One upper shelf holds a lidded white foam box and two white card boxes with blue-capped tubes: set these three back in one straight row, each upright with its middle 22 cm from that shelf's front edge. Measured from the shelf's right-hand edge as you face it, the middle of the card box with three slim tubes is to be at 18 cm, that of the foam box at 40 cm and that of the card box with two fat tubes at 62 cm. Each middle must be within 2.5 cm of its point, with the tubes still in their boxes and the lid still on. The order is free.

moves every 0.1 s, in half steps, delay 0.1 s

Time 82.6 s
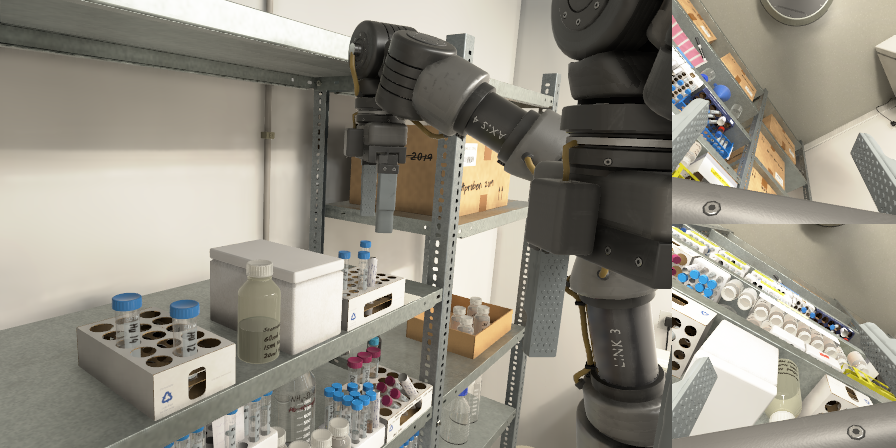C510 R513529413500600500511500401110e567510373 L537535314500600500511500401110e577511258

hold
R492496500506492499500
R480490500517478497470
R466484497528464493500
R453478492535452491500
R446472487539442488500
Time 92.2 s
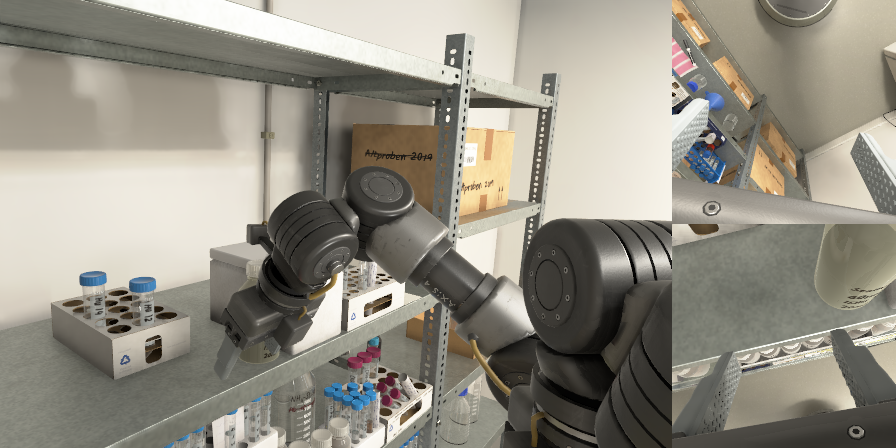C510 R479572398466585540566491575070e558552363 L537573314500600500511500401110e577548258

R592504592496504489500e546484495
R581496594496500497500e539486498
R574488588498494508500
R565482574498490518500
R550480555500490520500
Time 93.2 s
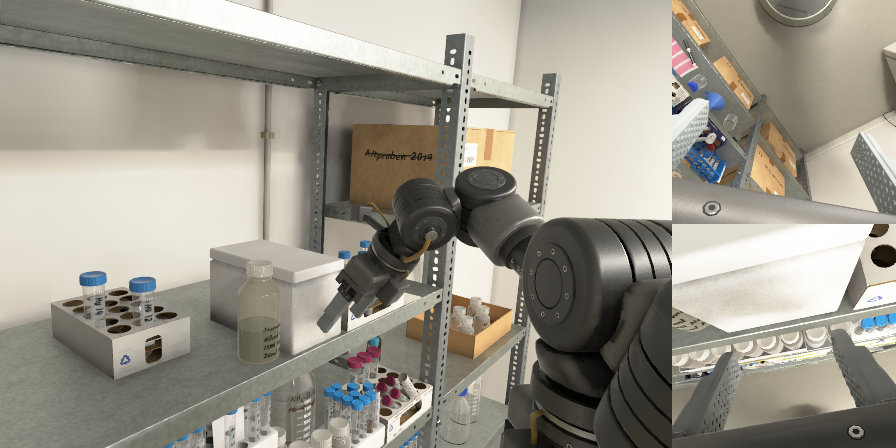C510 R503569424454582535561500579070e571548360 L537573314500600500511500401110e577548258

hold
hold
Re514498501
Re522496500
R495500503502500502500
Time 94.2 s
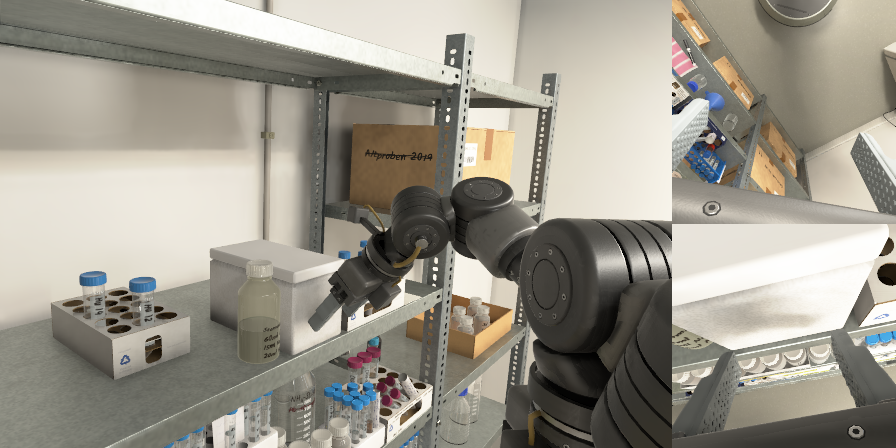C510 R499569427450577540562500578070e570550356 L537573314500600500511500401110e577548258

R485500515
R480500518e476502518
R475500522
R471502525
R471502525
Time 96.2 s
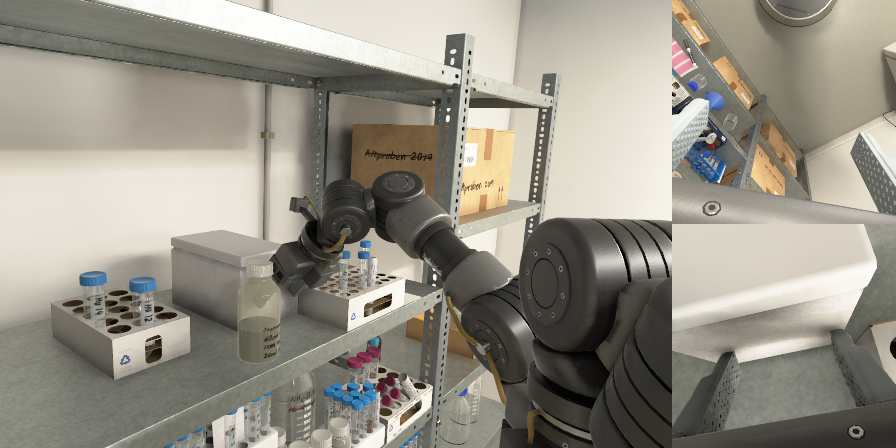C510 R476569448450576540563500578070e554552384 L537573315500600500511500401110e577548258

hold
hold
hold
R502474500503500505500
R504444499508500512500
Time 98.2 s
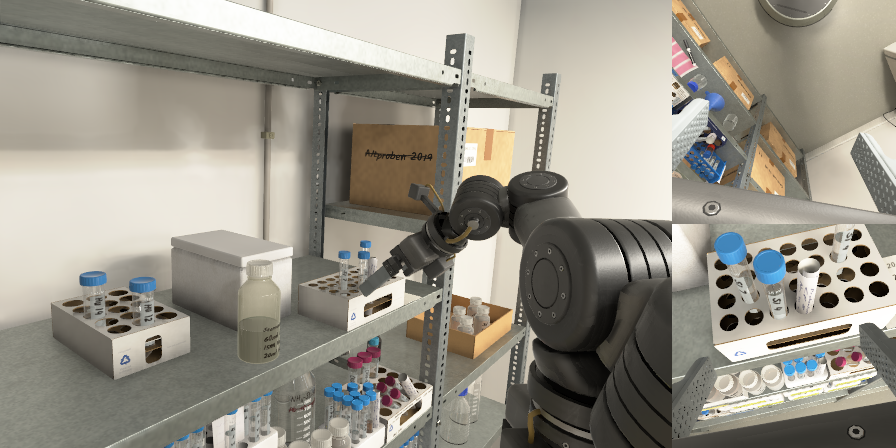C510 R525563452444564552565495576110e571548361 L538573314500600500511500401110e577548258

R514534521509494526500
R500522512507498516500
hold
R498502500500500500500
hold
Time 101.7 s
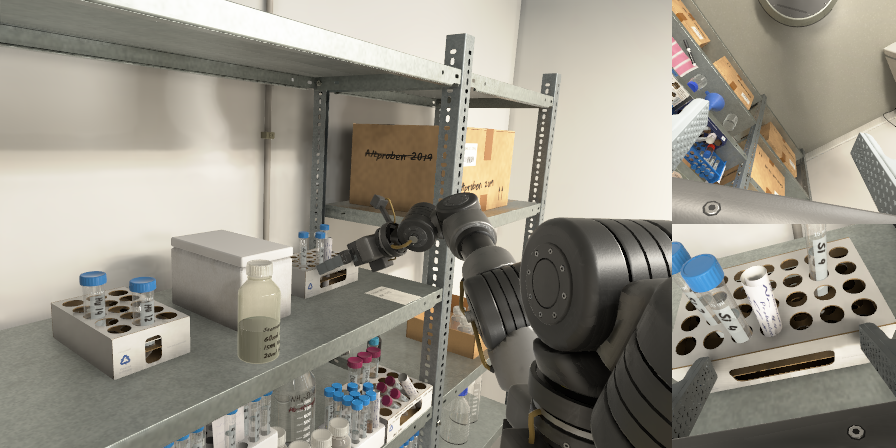C510 R502567500432550553561500579110e559553406 L537573314500600500511500401110e577548258

hold
hold
R504498501
R502498500
hold
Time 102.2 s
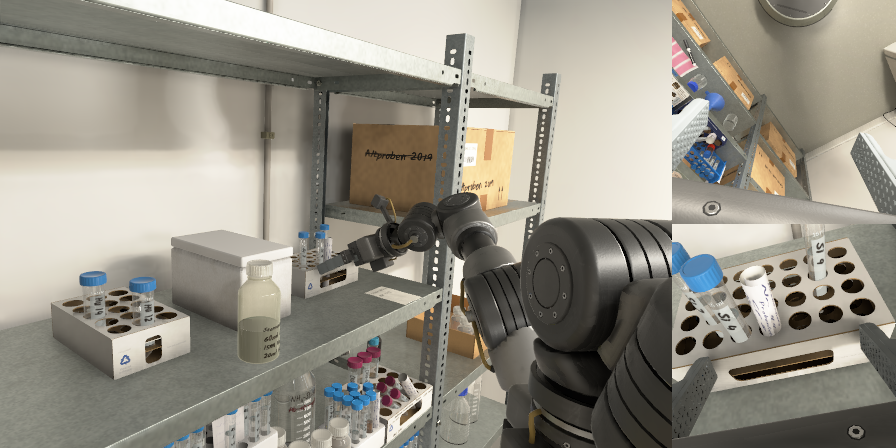C510 R503567500432550553562500579110e559553406 L537573314500600500511500401110e577548258

hold
hold
R518498483498500498500
R534496464499500496500
R551492441499502494500
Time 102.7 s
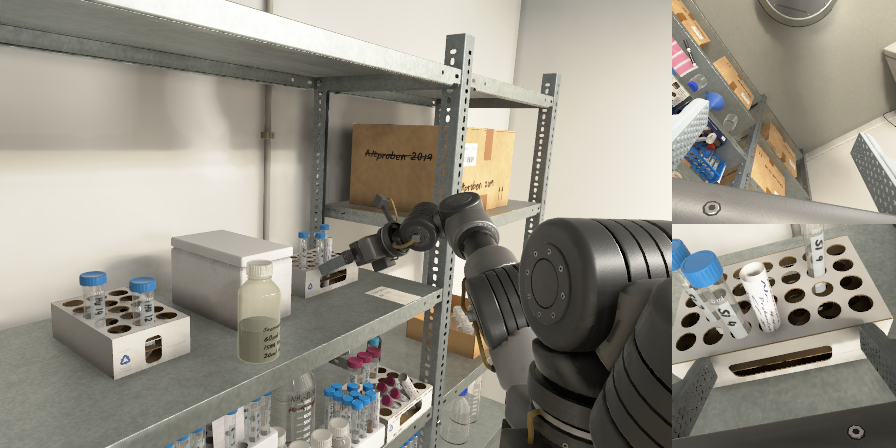C510 R505567498432551553562500579110e560552403 L537573315500600500511500401110e577548258

R558494426497502493500
R562496417497502493500e519482418
R562500415499502494500e520484412
R564502415499502494500
R562502415499500494500
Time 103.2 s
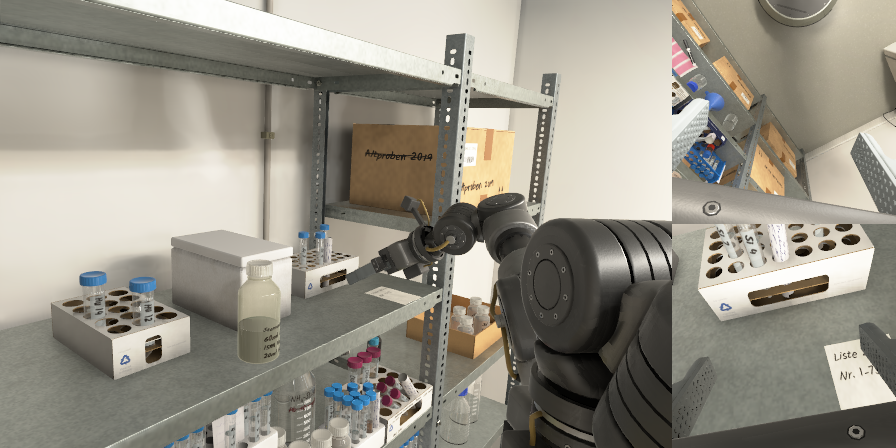C510 R520566478436555554563497578110e564548382 L537573314500600500511500401110e577548258

R557502420
R552502427
R542502445
R530502463
R514502482
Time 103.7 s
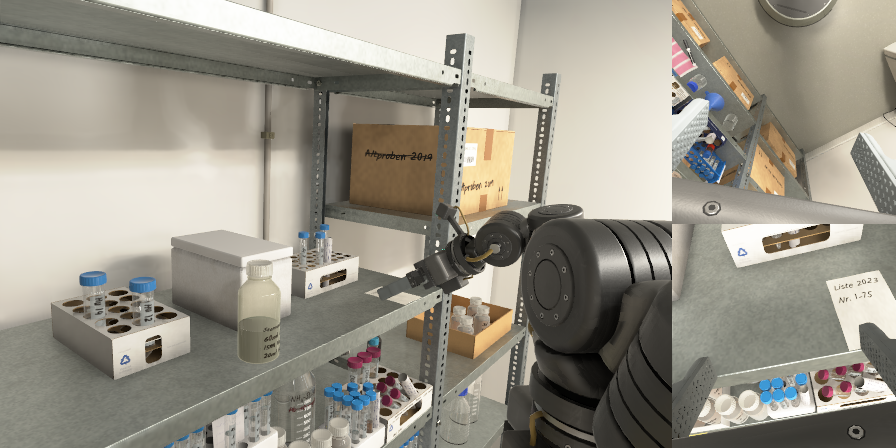C510 R532567462436556554563496578110e568548368 L538573314500600500511500401110e577548258

R505502495500500498500
hold
hold
hold
hold
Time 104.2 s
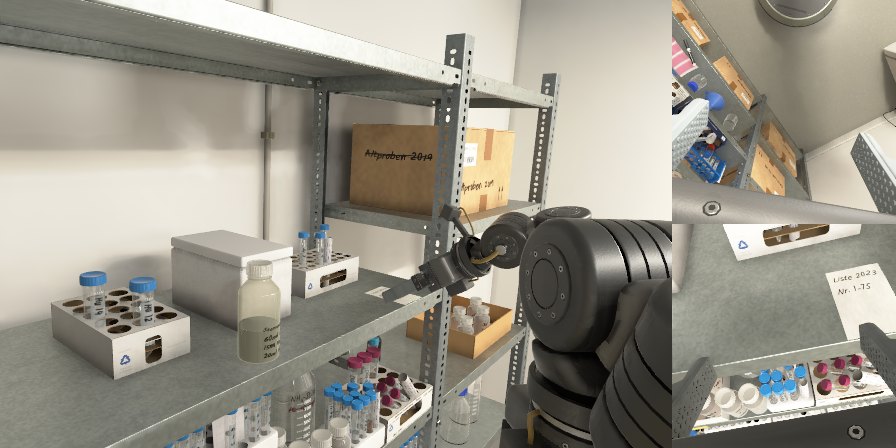C510 R532567462437556554563496578110e568548367 L537573314500600500511500401110e577548258

hold
R498500500
hold
R498500498
hold
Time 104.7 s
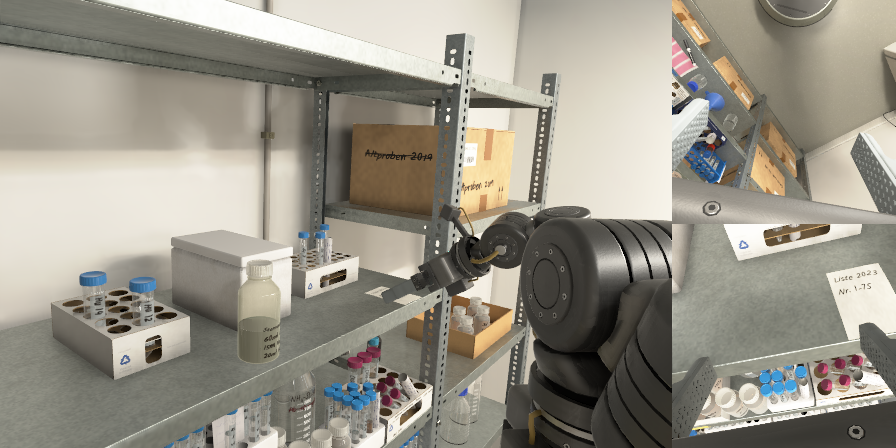C510 R532567462437556554563496578110e568548366 L537573314500600500511500401110e577548258

hold
hold
hold
hold
hold
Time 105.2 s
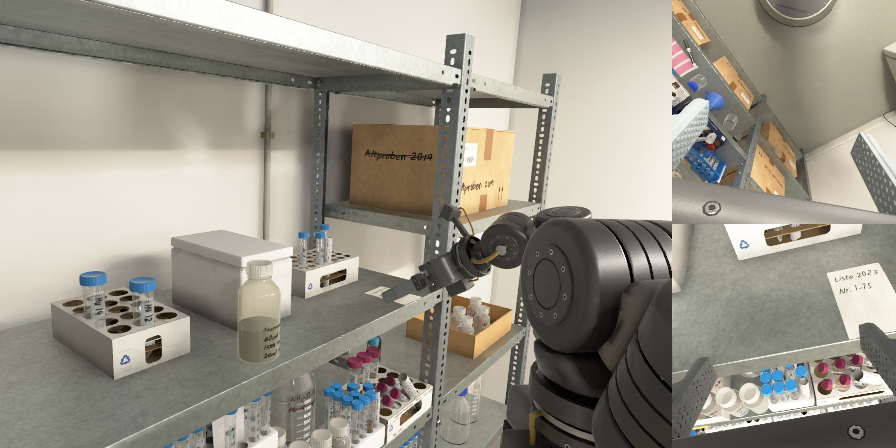C510 R532567462437556554563496578110e568548366 L537573314500600500511500401110e577548258

hold
hold
hold
hold
hold
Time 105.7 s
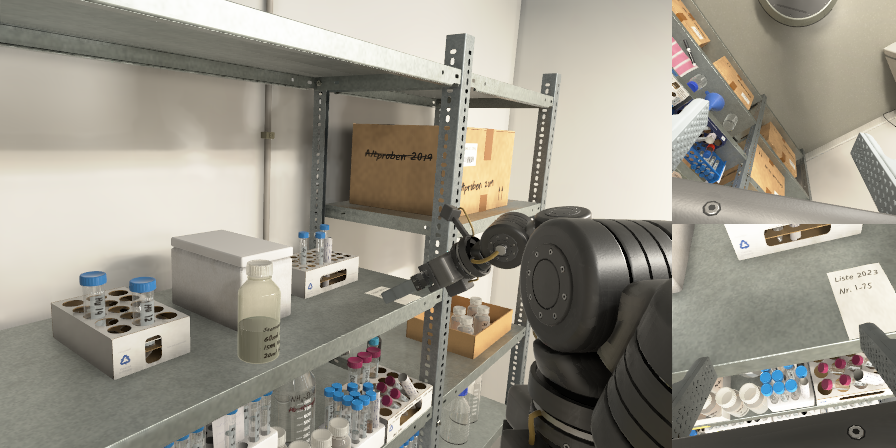C510 R532567461437556554563496578110e568548366 L537573314500600500511500401110e577548258

done
